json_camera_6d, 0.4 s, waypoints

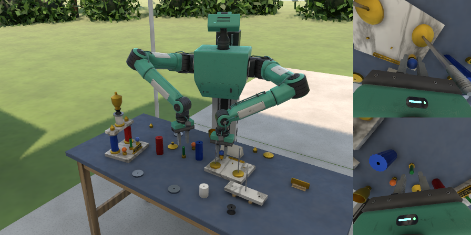R 34 128 1582, 3 91 42, -90 21 -39, 34. L 229 193 1535, 3 91 42, -92 -14 36, 24. Base. Camera 869, -3 -91 -42
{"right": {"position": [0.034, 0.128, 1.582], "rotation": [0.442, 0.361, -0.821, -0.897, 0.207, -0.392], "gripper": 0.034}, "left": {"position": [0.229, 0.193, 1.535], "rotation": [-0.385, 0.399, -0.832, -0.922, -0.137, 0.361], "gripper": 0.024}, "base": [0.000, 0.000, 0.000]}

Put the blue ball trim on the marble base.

{"right": {"position": [0.035, 0.128, 1.582], "rotation": [0.442, 0.362, -0.821, -0.897, 0.206, -0.392], "gripper": 0.034}, "left": {"position": [0.230, 0.193, 1.534], "rotation": [-0.385, 0.398, -0.832, -0.922, -0.137, 0.361], "gripper": 0.000}, "base": [0.000, 0.000, 0.000]}
